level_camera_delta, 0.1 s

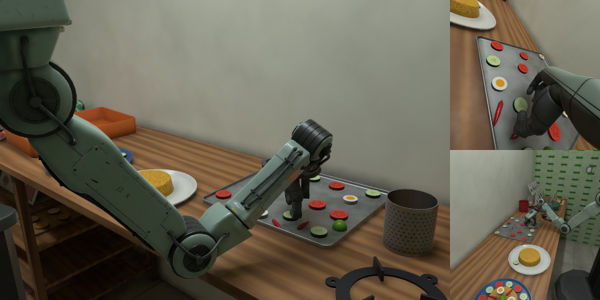R 154 524 1024, 0 100 0, -2 0 100, 29, tips 22 23 129, 22 89 130, 8 53 89, -13 48 80. Base. Camera 547, -1 33 95, 100 4 0

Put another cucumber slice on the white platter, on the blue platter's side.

R500507501499498500501t500500500i500500500m500500500r500500500 B500500500
